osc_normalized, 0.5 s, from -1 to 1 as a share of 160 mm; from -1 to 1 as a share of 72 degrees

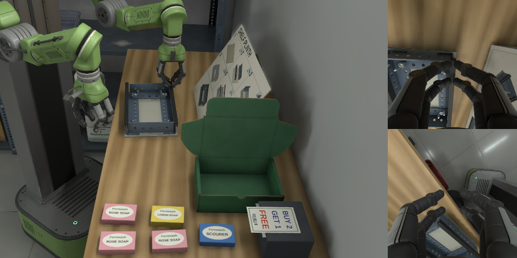R 432 -202 94, 1 0 -100, -100 -9 -1, 27, tips 18 -21 146, 18 22 147, -18 22 147, -18 -22 147. L 435 163 68, 0 0 -100, 73 68 0, 3, tips 19 10 146, 18 -9 145, -18 -8 145, -18 9 146. Base. Camera 1151 -818 791, -42 68 -61, 82 56 6

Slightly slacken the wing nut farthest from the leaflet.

[-0.004, 0.001, 0.002, 0.000, 0.000, 0.000, 0.57, 0.000, 0.000, 0.000, 0.000, 0.000, 0.000, 0.000, 0.000, 0.000, 0.000, 0.000, 0.000, 0.019, 0.038, 0.291, 0.000, 0.000, 0.000, 0.37, 0.000, 0.052, -0.002, 0.000, -0.043, 0.002, 0.000, -0.051, 0.001, 0.000, 0.042, 0.001, 0.000, 0.000, 0.000]
